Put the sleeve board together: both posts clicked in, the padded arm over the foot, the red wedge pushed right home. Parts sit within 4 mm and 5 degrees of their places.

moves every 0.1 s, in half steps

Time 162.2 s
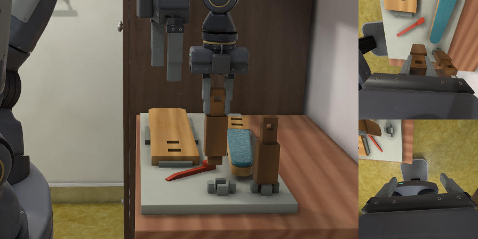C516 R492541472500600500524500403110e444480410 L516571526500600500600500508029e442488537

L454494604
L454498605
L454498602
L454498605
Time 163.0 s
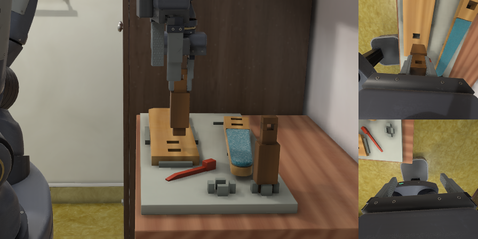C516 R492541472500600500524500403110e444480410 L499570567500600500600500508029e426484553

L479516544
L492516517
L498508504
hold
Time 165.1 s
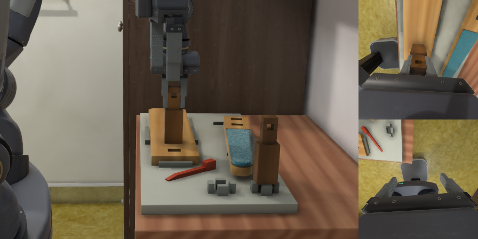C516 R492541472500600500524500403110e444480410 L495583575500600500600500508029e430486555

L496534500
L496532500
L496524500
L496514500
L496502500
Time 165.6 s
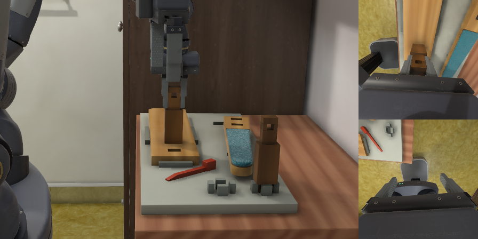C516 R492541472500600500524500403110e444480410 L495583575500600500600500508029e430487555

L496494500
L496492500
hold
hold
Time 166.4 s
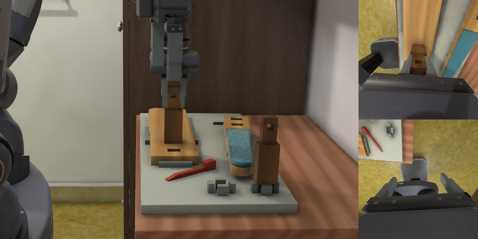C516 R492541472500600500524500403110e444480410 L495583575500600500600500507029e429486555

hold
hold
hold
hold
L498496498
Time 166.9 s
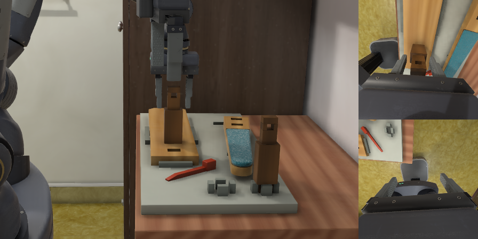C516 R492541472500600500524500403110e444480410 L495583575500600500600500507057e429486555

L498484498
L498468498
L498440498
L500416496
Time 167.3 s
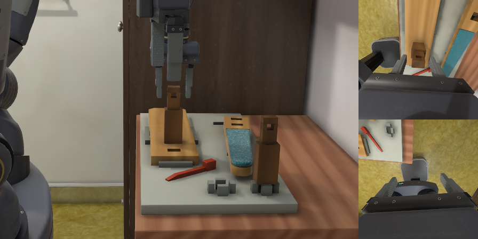C516 R492541472500600500524500403110e444480410 L495577575500600500600500507057e427485554

L510402487
L521410470500498500500
L540446446
L557486424
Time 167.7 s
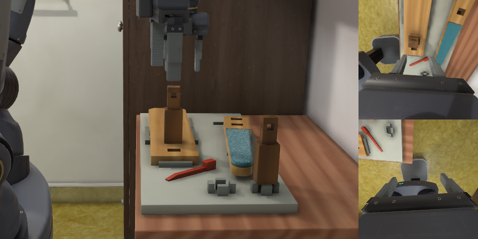C516 R492541472500600500524500403110e444480410 L501559567500600500600500508057e425484552

L568508413500498502500
L570512411500496500500
L566514413
L564512415500498498500
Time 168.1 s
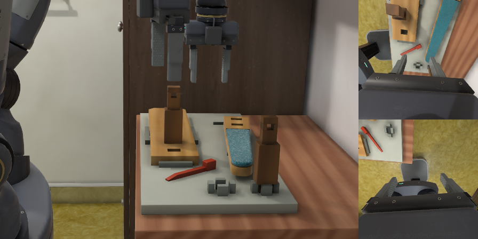C516 R492541472500600500524500403110e444480410 L516562549500600500599500510057e438487545

L568512413500498500500
L568512415500498500500
L568514411500498498500
L566514415500496498500
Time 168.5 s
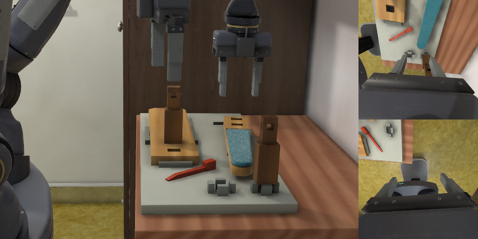C516 R492541472500600500524500403110e444480410 L529565533500600500599500512057e452494536

L564512419
L559512426
L542508444
L526504465498498500500
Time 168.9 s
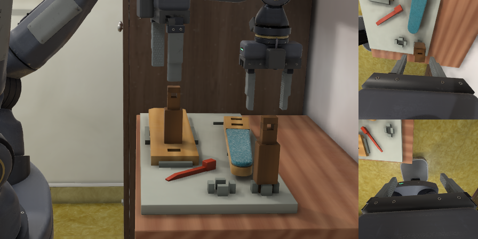C516 R492541472500600500524500403110e444480410 L542567517499600500599500513057e464504526

L510500485
hold
hold
hold
hold
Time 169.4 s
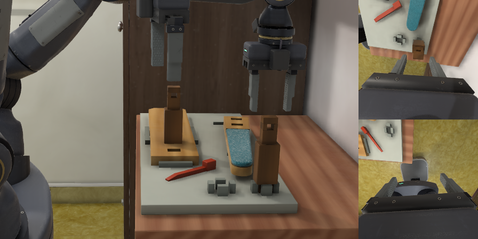C516 R492541472500600500524500403110e444480410 L543567516500600500599500514057e465506525

L498514502
L498532502
L498554502e507508509
L498564502e509510509
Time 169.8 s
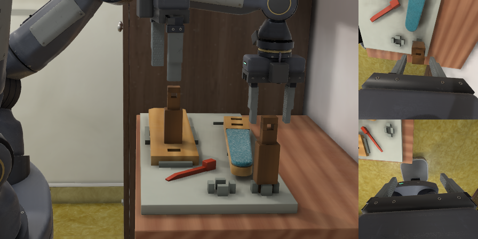C516 R492541472500600500524500403110e444480410 L543574516500600500599500514057e466507526

L498560502e509512505
L498542500e506510501
L498522500e504506500
Le502504500
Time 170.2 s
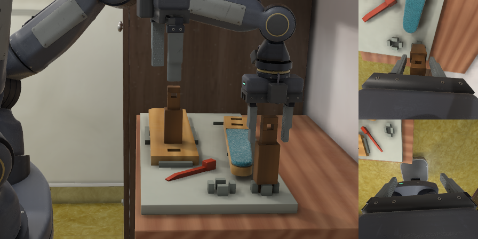C516 R492541472500600500524500403110e444480410 L543583516499600500599501514057e467508527

L498498500
hold
L498498500500500498460
L498498500500500498460
L496498500500500500460
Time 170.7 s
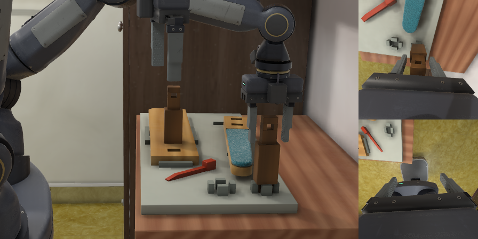C516 R492541472500600500524500403110e444480410 L543583516500600500599500514057e467508527

hold
L498498500500500500460
L498498500500500500463
hold
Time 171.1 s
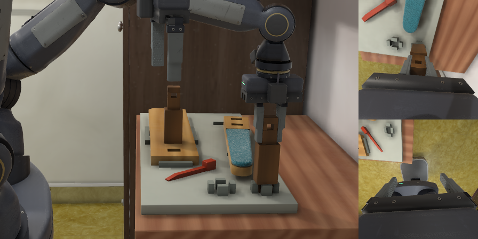C516 R492541472500600500524500403110e444480410 L543583516500600500599500514029e467508527

hold
L498496500
L498484500
L496466502
L487438511
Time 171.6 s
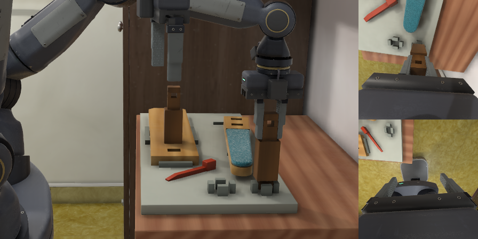C516 R492541472500600500524500403110e444480410 L543580516500600500599500514029e466507527

L473420525500502500500
L448428549
L428458564502504500500
L417484577
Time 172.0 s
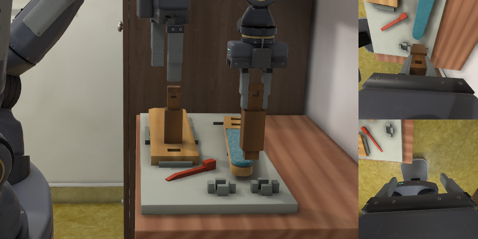C516 R492541472500600500524500403110e444480410 L536568523500600500599500513029e456497532

L415500579500504500500
L414506581
L415506579500504502500
L413504579
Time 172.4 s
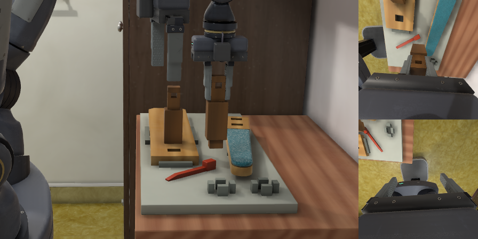C516 R492541472500600500524500403110e444480410 L519568539500600500599500510029e441488542

L413504579500504500500
L419506573500504500500
L426508568
L448514547
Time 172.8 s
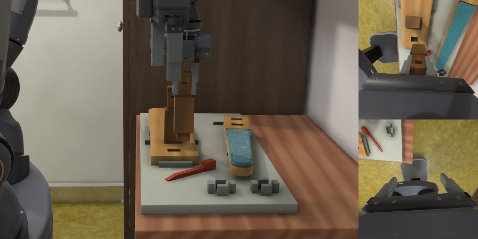C516 R492541472500600500524500403110e444480410 L499570557500600500600500507029e426483549

L473520523500502500500
L491514507
hold
hold
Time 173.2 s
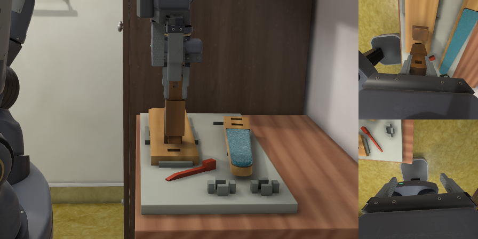C516 R492541472500600500524500403110e444480410 L496573560500600500600500506029e425483551

hold
L498510498
L496520498
L496524500
L498520500
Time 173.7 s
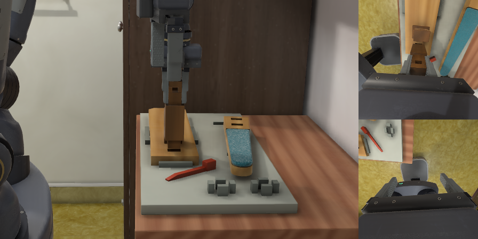C516 R492541472500600500524500403110e444480410 L496576560500600500600500507029e426484551

L498518500
L498512498
L498506500
hold
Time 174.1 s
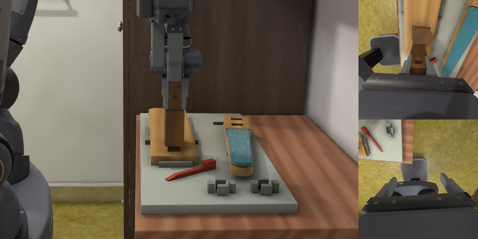C516 R492541472500600500524500403110e444480410 L496580560500600500600500507029e427484551

hold
L498498498
hold
hold
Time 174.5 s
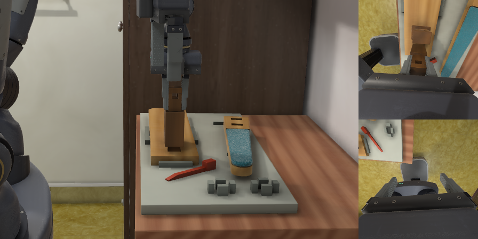C516 R492541472500600500524500403110e444480410 L496580560500600500600500507029e427484551

hold
L498498498
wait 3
L498508500
L498518500
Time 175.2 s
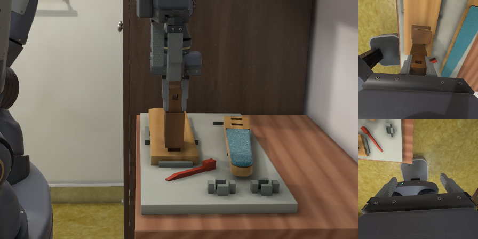C516 R492541472500600500524500403110e444480410 L496581560500600500600500507029e428484551

L498524500
L498524500
L498524498
L496530498
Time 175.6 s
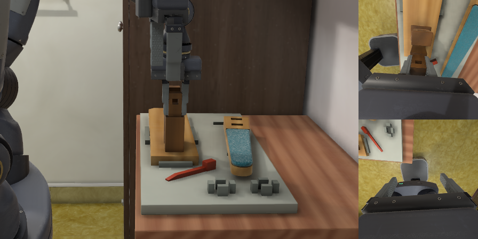C516 R492541472500600500524500403110e444480410 L496583560500600500600500506029e429485551

hold
hold
L496522498
L496512498
L496502498
